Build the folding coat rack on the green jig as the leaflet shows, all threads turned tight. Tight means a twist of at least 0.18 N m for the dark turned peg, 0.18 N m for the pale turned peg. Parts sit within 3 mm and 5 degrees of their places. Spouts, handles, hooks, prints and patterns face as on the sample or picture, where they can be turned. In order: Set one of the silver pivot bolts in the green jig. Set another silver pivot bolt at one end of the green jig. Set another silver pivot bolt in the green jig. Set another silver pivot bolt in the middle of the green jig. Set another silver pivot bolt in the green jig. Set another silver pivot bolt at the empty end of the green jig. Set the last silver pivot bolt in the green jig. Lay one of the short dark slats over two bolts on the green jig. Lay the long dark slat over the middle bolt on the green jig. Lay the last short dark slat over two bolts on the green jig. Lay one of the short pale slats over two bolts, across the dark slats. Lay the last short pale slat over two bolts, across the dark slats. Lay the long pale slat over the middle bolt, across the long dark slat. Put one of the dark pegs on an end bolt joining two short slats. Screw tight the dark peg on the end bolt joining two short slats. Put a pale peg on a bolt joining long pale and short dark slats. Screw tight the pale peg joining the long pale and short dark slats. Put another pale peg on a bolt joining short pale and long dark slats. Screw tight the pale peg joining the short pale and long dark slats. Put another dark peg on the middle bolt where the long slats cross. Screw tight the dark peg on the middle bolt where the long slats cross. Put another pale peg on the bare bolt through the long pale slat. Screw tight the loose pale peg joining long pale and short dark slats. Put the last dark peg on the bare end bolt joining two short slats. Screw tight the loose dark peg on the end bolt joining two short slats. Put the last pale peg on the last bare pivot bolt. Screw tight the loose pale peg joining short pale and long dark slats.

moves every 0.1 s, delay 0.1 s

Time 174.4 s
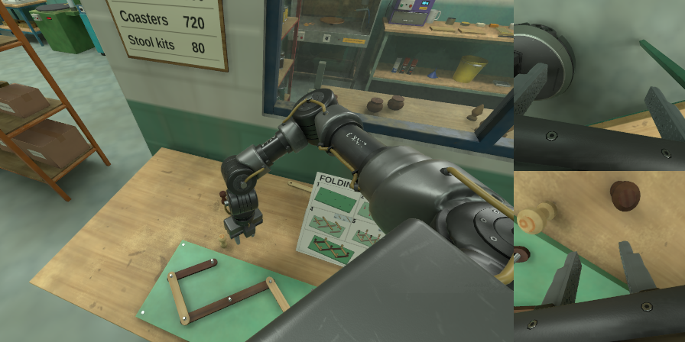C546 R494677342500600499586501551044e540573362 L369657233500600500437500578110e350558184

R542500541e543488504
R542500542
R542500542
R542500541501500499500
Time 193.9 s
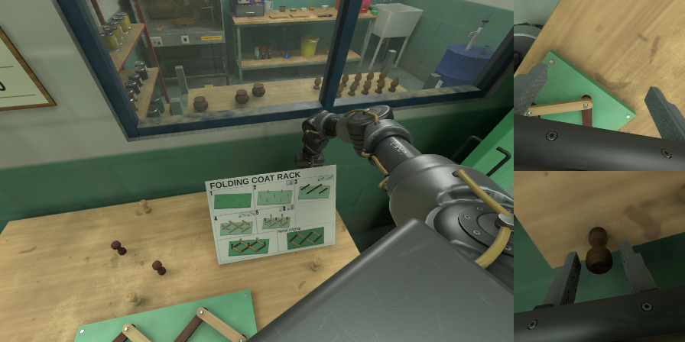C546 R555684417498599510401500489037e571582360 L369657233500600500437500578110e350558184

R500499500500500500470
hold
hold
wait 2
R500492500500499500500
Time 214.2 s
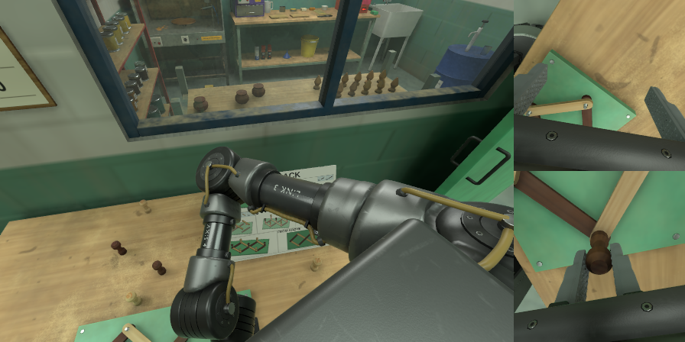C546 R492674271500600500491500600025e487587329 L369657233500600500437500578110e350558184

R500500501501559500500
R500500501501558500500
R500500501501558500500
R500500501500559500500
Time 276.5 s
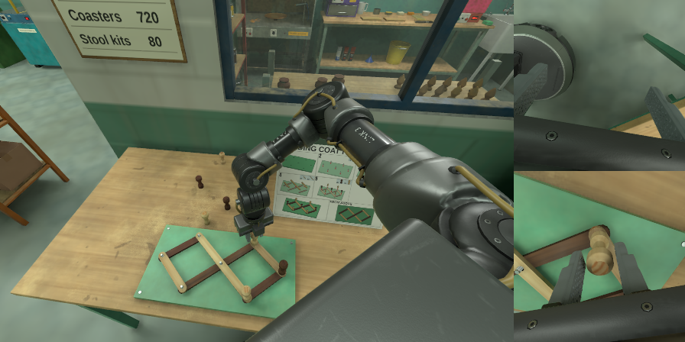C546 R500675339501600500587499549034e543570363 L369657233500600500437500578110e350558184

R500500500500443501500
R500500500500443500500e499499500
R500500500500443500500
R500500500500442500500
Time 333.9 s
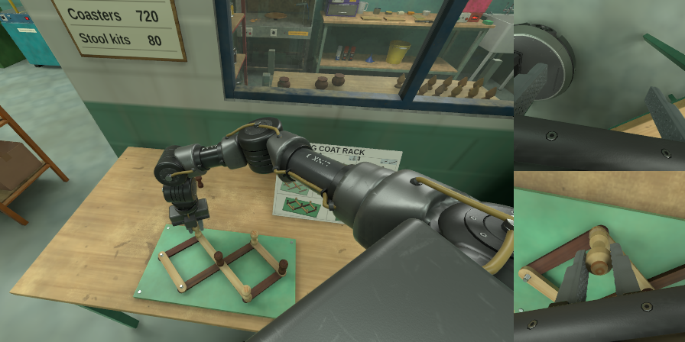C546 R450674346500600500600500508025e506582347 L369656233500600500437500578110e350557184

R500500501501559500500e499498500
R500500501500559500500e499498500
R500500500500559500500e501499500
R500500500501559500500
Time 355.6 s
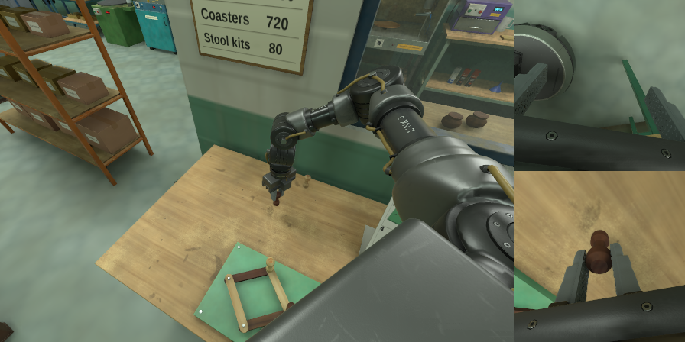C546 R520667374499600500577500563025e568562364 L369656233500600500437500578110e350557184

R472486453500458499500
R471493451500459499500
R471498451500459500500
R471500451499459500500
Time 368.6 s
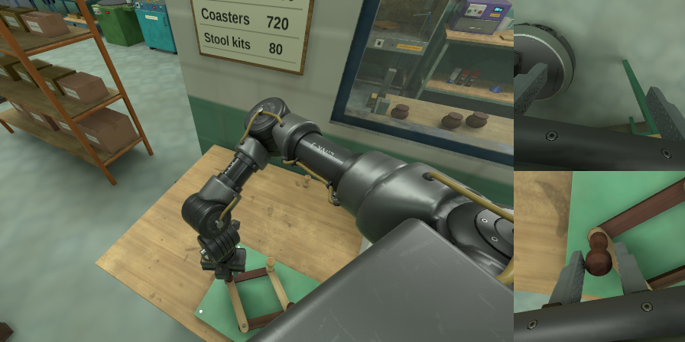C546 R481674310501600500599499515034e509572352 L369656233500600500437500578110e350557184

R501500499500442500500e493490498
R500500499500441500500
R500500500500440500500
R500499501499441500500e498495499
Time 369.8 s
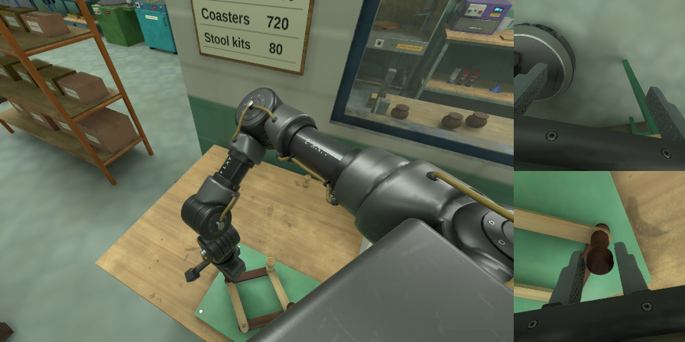C546 R481674310500600500418500557034e506567351 L369656233500600500438500578110e350557184

R501500500499441500500
R500500500500448500466
R500500500500487500500
R500500500500530500500
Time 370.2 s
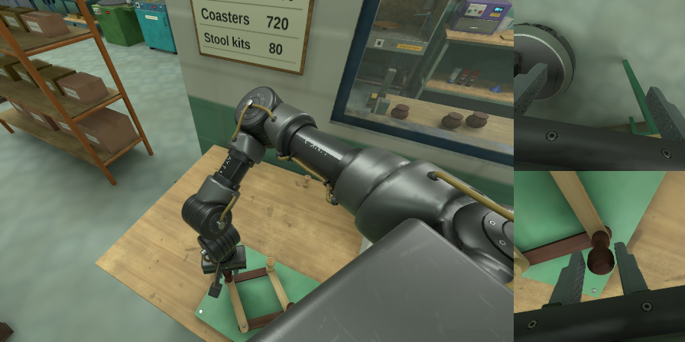C546 R481674310500600500402500480034e506567351 L369656233500600500437500578110e350557184

R500500500500554500500
R500500500500559500500e506509502
R500500501500559500500
R501500501500559500500
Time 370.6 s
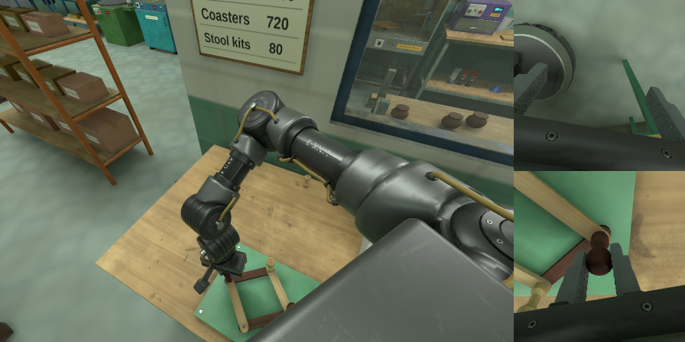C546 R481674310501600500407500537025e508570352 L369656233500600500437500578110e350557184

R501500501501559500500e505508501
R501500500501559500500
R500500501501559500500
R500500501501559500500
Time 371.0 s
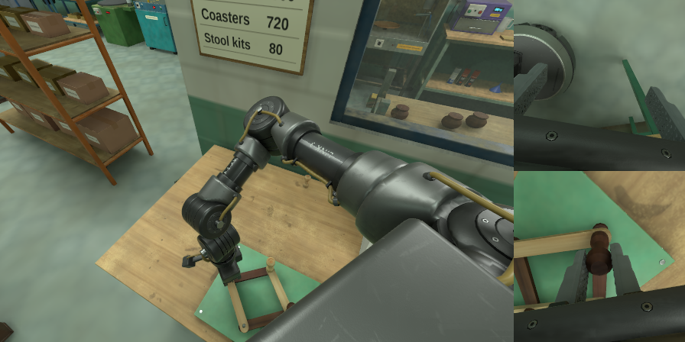C546 R481674310500600500475500597025e512575353 L369656233500600500437500578110e350557184

R500500501501559500500
R501500501501559500500e503508499
R501500501501559500500
R501500501501559500500
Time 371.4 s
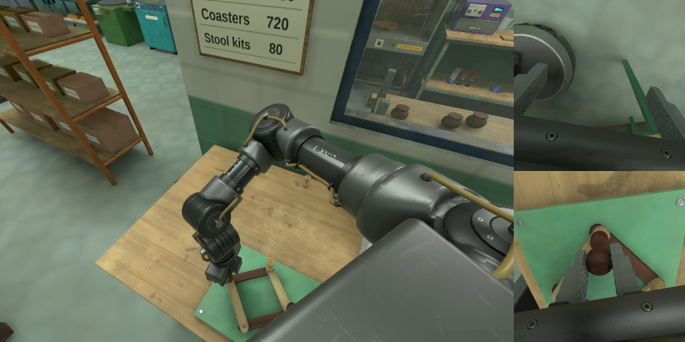C546 R481674310500600500555500584025e514578353 L369656233500600500437500578110e350557184

R501500501501559499500
R501500501501559499500e497499499
R501500501500559499500e495494499
R501500501501558499500
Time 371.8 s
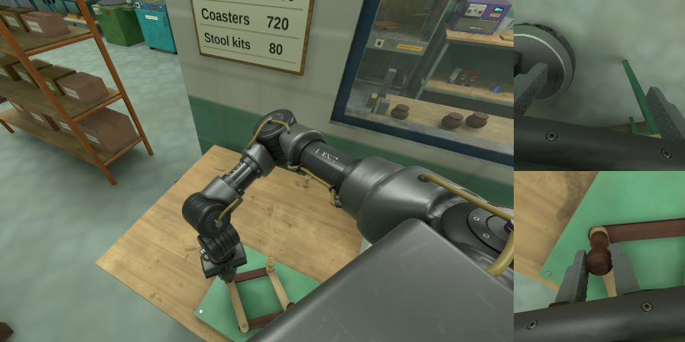C546 R481674310500600500597500525025e515580353 L369656233500600500437500578110e350557184

R501500500501559499500e500504499
R501500500501559500500e496497499
R501500500500559500500e497495500
R501500501500558500500
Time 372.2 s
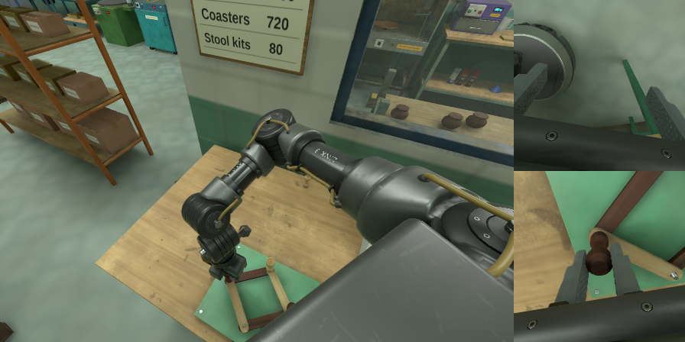C546 R481674310500600500578500437025e514579353 L369656233500600500437500578110e350557184

R501500500500558499500e501503500
R501500500500559500500e497496499
R501500500500559500500
R500500501500555500500
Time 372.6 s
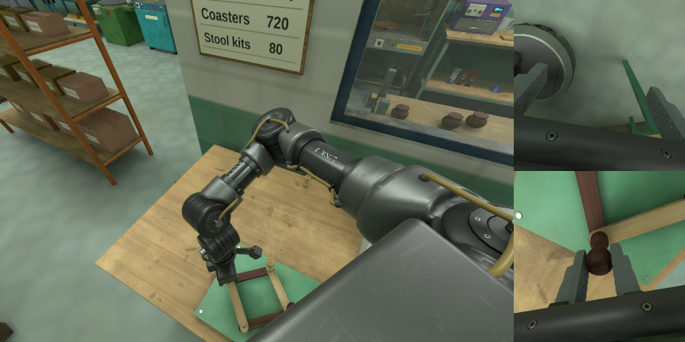C546 R481674310500600500506500400025e515580353 L369656233500600500437500578110e350557184

R500500501500536499500e500503499
hold
R501500500501503500500
hold
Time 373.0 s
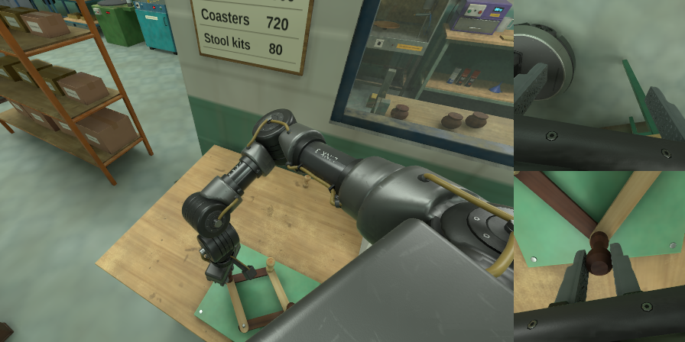C546 R480674310501600499464500407025e515580353 L369656233500600500437500578110e350557184

hold
hold
R501500501500476500510
R500500501500453500509
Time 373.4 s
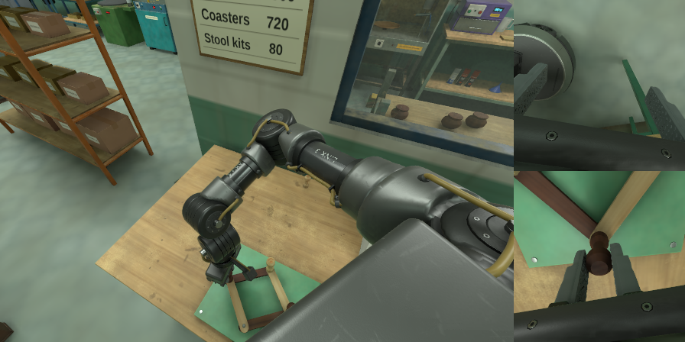C546 R481674310500600500464500407025e515580353 L369656233500600500437500578110e350557184

R500500500500442499500e492491499
R500500500500442499500
R500500500500442500500
R500499500500441500500e493489499
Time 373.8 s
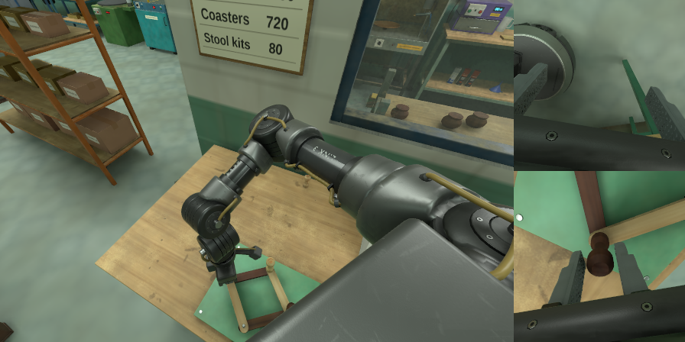C546 R481674310501600500535500406034e513577352 L369656233500600500437500578110e350557184

R500500500500441500500
R500500500500441500500
R500500500500442500500e494491499
R501499500500441500500
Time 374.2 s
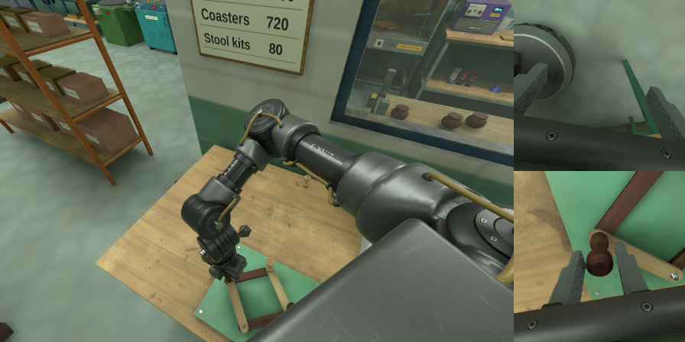C546 R481674310501600500596499473034e510573352 L369656233500600500437500578110e350557184

R500500499499441500500e493490498
R500500499499442500500
R500500500500442500500
R500499500500441500500
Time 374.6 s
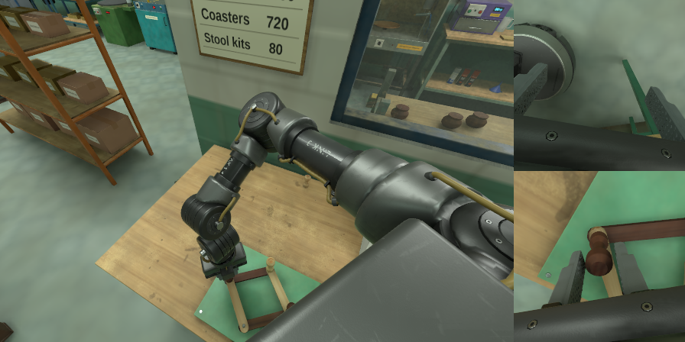C546 R481674310501600500585499553034e507569351 L369656233500600500438500578110e350557184

R500500500500441500500e499498500
R501500500499442500500
R501500500499441500500
R500500500500441500500e502503501
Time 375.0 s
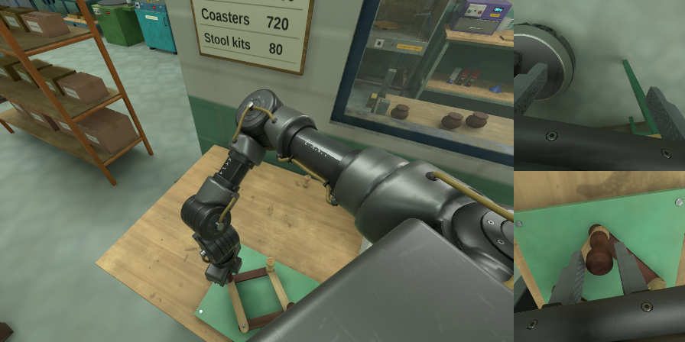C546 R481674310501600500517500598034e506568351 L369656233500600500437500578110e350557184

R500500500500441500500
R500500500500442500500
R500500500500442500500e501501501
R500500500500441500500
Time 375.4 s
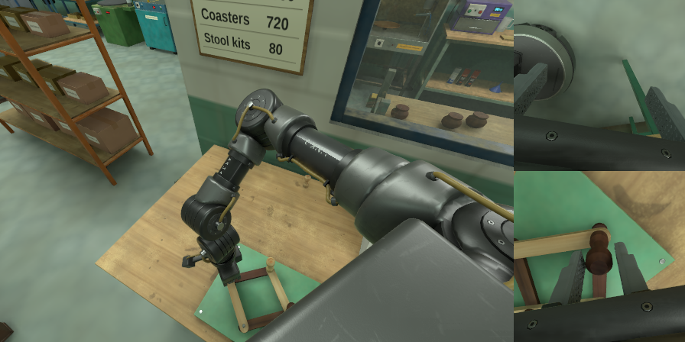C546 R481674310501600500447500585034e506568351 L369656233500600500437500578110e350557184

R501500500499441500500
R500499500499441500500e500498500
R500500500500442500500e503504501
R500500501500449500466
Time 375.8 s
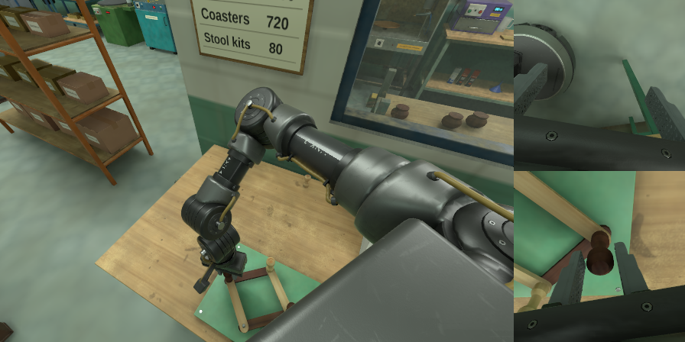C546 R481674310500600500402500518034e506568351 L369656233500600500437500578110e350557184

R501500501500487500500
R500500500500529500500
R500500499500553500500
R500500500500558500500
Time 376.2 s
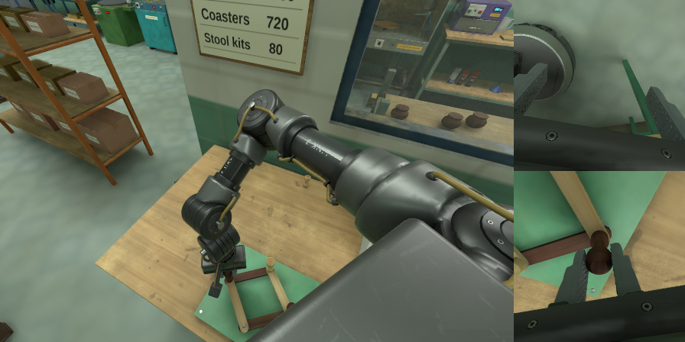C546 R481674310500600500400500496025e508569352 L369656233500600500437500578110e350557184

R500500500500559500500
R500500500500558500500e505507501
R500500500501558500500
R500500500501558500500
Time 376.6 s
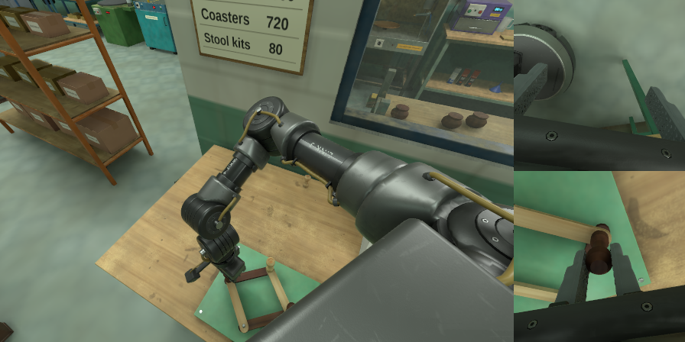C546 R481674310501600500429501570025e510573352 L369656233500600500437500578110e350557184

R500500501501558500500
R500500501501559501500
R500500501501558501500
R500500501501557500500e503507500
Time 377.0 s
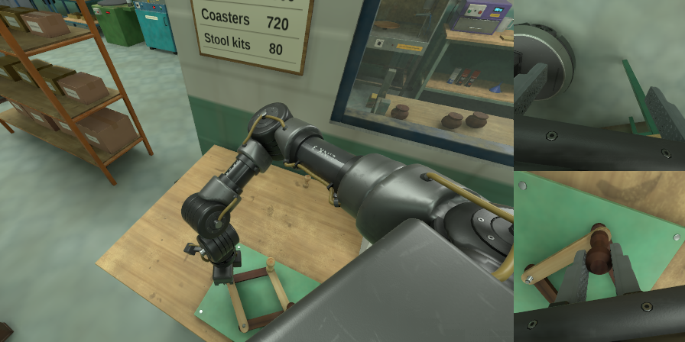C546 R481674310500600500514500599025e514578353 L369656233500600500437500578110e350557184

R500500501501558500500
R500500501501558500500
R501500501501558500500e497497499
R501501501501558499500
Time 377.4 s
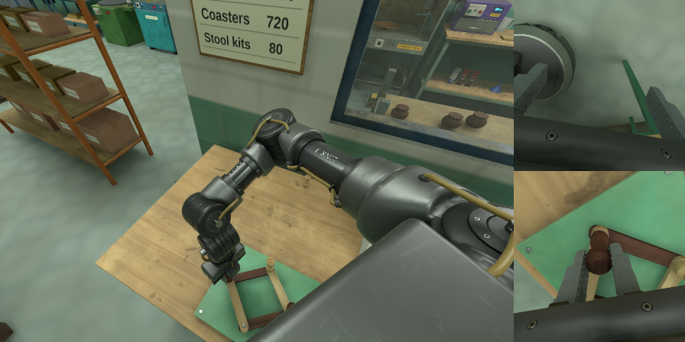C546 R481674310500600500576500565025e515581353 L369656233500600500438500578110e351557184

R501500501501559499500e498500499
R501500501500558499500e500502499
R501500501500557500500e497495500
R501501501500558500500
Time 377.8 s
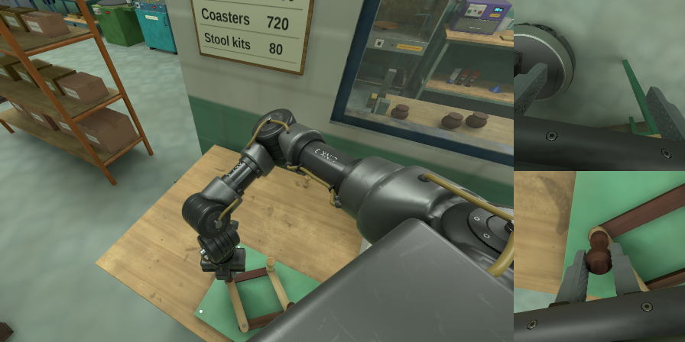C546 R481674310500600500599500489025e515580353 L369656233500600500437500578110e351557184

R501500501500559499500e501502500
R501501501500558500500e500499500
R502501501500551500500e497494500
R502501501500542500500
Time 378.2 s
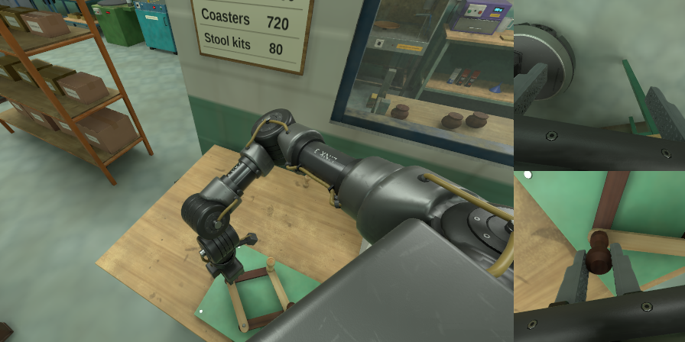C546 R480674310500600500560500420025e514580353 L369656233500600500437500578110e351557184

R502501501500526500500
hold
hold
hold
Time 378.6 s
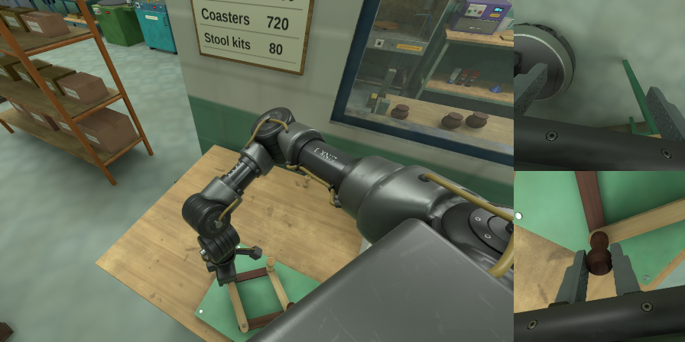C546 R481674310500600500525500403025e514580353 L369656233500600500437500578110e350557184

R500500500500500500500
hold
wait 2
R500500500500500500514
hold
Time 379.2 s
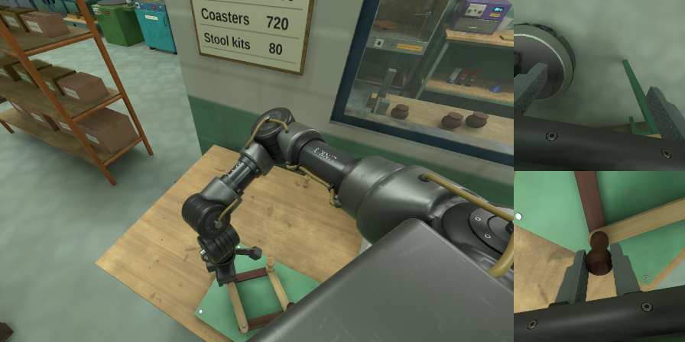C546 R480674310500600500525500403025e514580353 L369656233500600500437500578110e350557184

hold
hold
R501499500500500500508
R501494500500501500500
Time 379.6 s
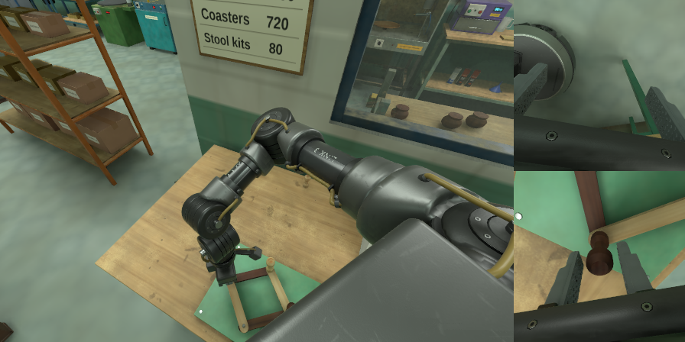C546 R480674310500600500525500403046e514580353 L369656233500600500437500578110e350557184

R501486501
R504476505500495500500e498473505
R509468511500486499500e502458510
R518470523500479499500e520460516
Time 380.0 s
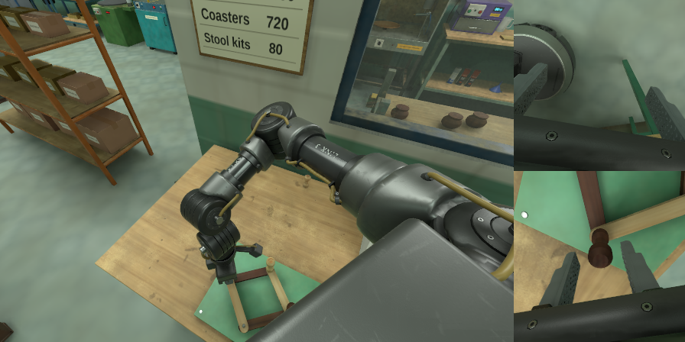C546 R482667311500600501530500404047e514569355 L369656233500600500437500578110e350557184

R527477535500475500500e541471520
R533487543499473500500e554479521
R536493546499472500500e559491516
R535497546500472500500
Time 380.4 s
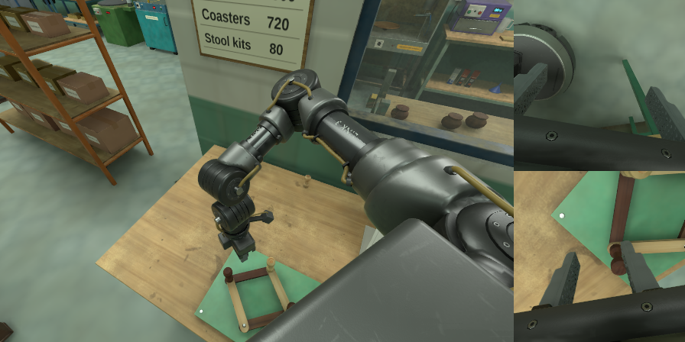C546 R493659325500600500561500421047e534560363 L369656233500600500437500578110e350557184

R534499545500472500500
R534500545501472500500
R534500545501472500500
R535500545500472500500e545490499 Le500500499
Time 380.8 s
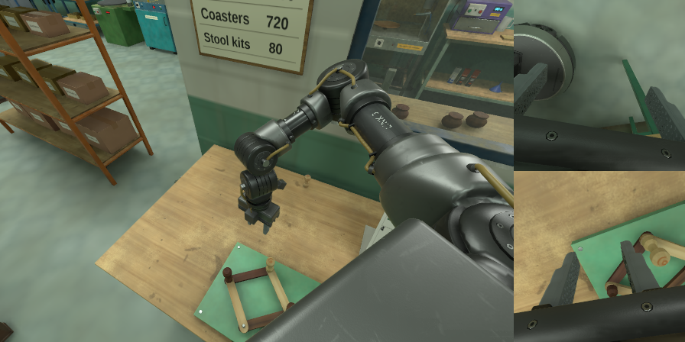C546 R505658342500600500584500446047e552558365 L369656233500600500437500578110e350557183

R535500545500472500500
R535500546500472500500
R534500545500471500500
R533499545501471500500
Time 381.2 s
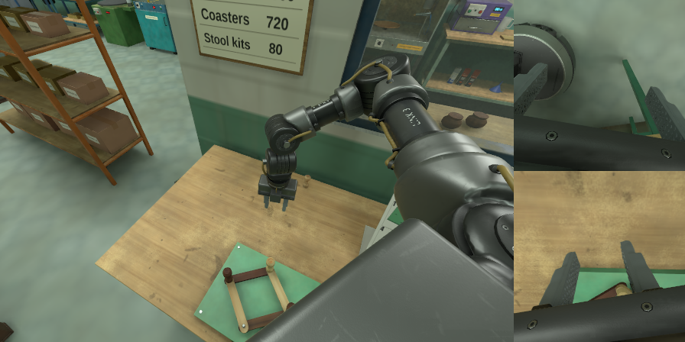C546 R519658360500600500599500483047e570555364 L369656233500600500437500578110e350558183

R535499545501472500500
R535500546501472500500e523503494
R535500546500472500500e518505495
R534502545500472499500
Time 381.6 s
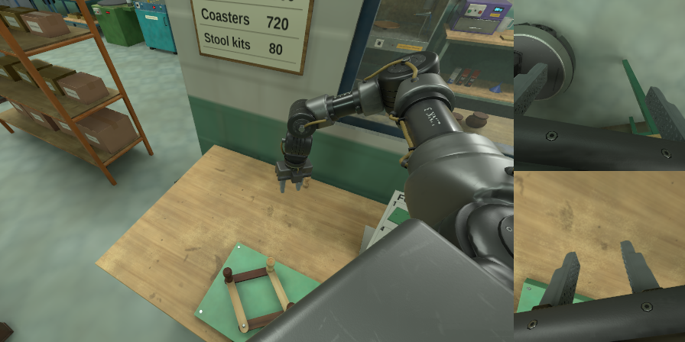C546 R534658379500600500597500523047e581554361 L369656233500600500437500578110e350557184

R534503545501471499500
R533507544501471500500e499506501
R533512543500472500500e493514502
R529520537500474500500e488520502
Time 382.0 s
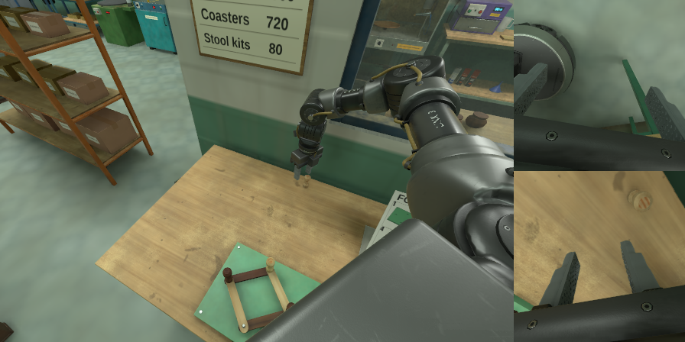C546 R548660397500600500581500559047e583556361 L369656233500600500437500578110e350558183

R522526529501477500500e485524503
R513526518501482500500
R505520508501487500500
R501511502
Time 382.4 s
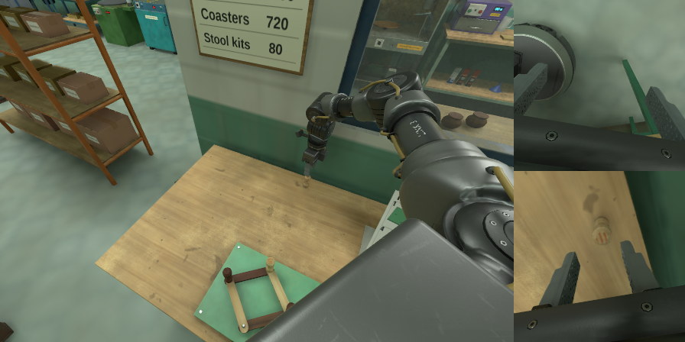C546 R558670410500600500556500583047e576566361 L369656233500600500437500578110e350557183

R500504500500497500500
hold
hold
R499507500
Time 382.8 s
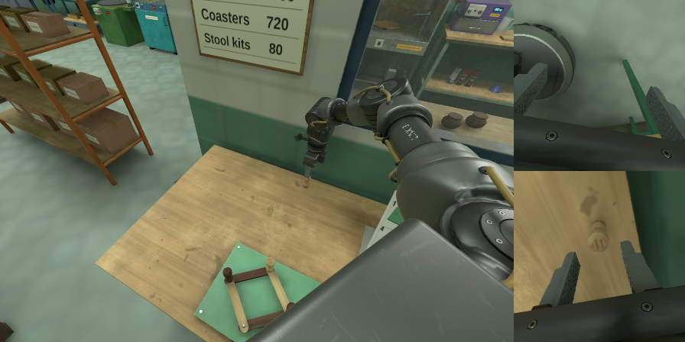C546 R558672410500600500553500585047e575567362 L369656233500600500437500578110e350558184

R498514500
R498521499
R499523499501500499500
R500520500
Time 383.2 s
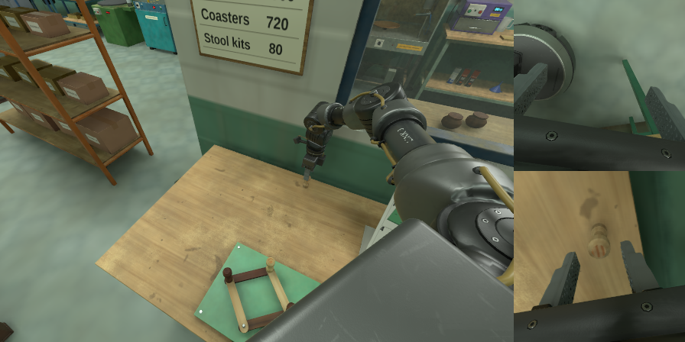C546 R557678410500600500553500585047e572573362 L369656233500600500437500578110e350558184

R501514500
R500507500
hold
R500500500
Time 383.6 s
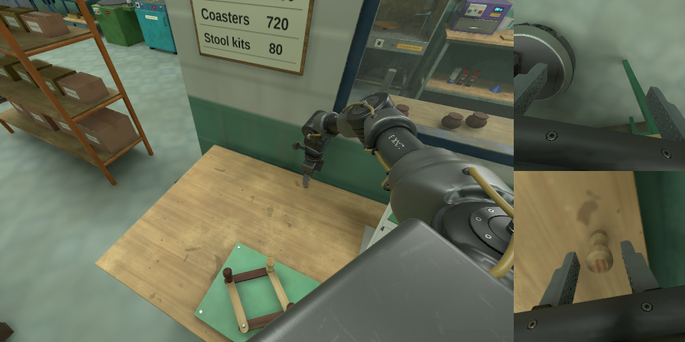C546 R557683410501600500553499585047e570576361 L369656233500600500437500578110e350558183

R500500500500501500460
R501500500500501500460
R500500500500500500460
R500500500500500500460
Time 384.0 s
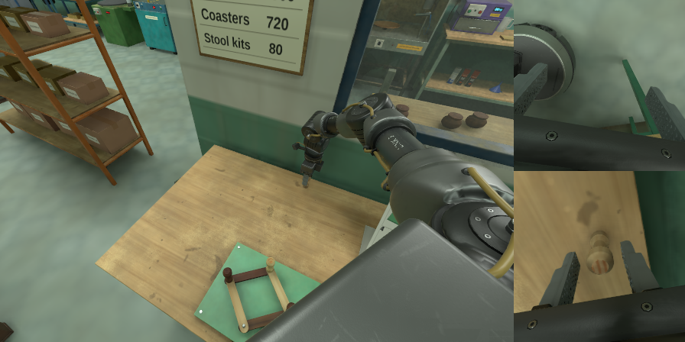C546 R557683410501600501553499585035e570576361 L369656233500600500437500578110e350558183

R500499500500500500472
hold
hold
hold
R500492500500498500500
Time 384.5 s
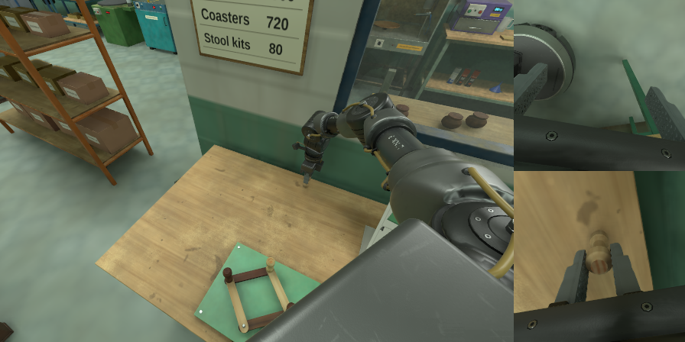C546 R557683410501600501553499585025e570576361 L369656233500600500437500578110e350558183

R500483499500495500500e511489500
R499470497500489500500
R496460493499483500500
R492453485499479500500
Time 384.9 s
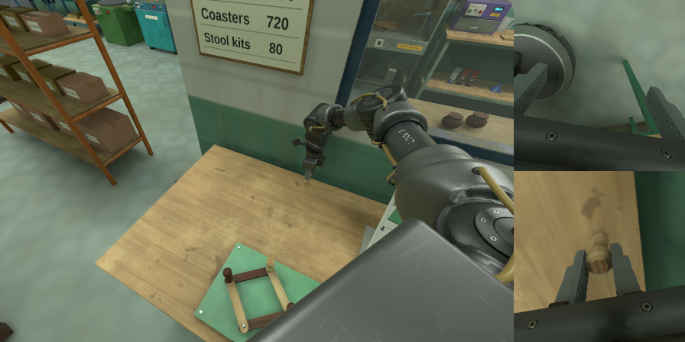C546 R557674409501600501544499590025e575571361 L369656233500600500438500578110e350557183

R488454476499477500500
R484461465500476500500
R480471457499476500500
R478483452499476500500
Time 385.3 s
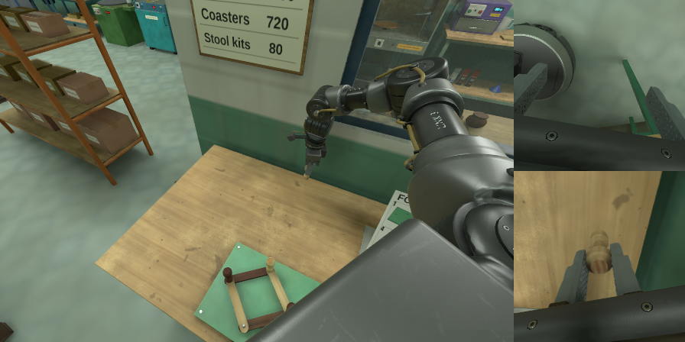C546 R551657399500600501512499599025e585556360 L369656233500600500437500578110e350557183

R476492450499476500500
R474498448499476500500e505501499
R474500448499477500500e499504501
R475501448499476500500e493503503
